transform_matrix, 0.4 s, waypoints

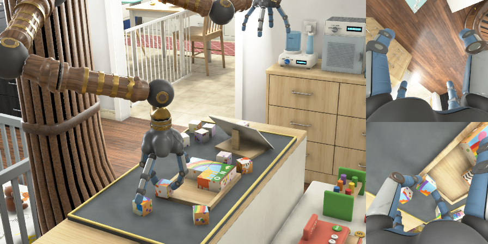R 577 -447 68, 0 0 -100, 99 -11 0, 43, tips 0 -31 179, 141 0 162, 0 31 179, -140 0 163. L 574 755 290, 0 0 -100, 0 -100 0, 195, tips 0 110 179, 110 0 179, 0 -110 179, -110 0 179. Base. Camera 1180 -1656 801, -38 85 -37, 92 39 -4
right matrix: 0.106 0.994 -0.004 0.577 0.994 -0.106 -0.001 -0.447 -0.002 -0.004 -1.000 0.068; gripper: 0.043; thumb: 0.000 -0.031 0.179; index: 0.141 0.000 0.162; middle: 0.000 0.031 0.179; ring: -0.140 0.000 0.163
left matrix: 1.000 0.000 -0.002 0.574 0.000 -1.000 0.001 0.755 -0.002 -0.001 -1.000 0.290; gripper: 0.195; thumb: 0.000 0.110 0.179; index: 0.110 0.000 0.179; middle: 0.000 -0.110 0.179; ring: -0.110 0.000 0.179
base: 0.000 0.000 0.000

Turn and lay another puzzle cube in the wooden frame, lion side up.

right matrix: 0.106 0.994 -0.005 0.578 0.994 -0.106 -0.001 -0.449 -0.002 -0.004 -1.000 0.068; gripper: 0.022; thumb: 0.000 -0.025 0.177; index: 0.139 0.000 0.163; middle: 0.000 0.024 0.177; ring: -0.138 0.000 0.164
left matrix: 1.000 -0.001 -0.001 0.575 -0.001 -1.000 0.001 0.755 -0.001 -0.001 -1.000 0.289
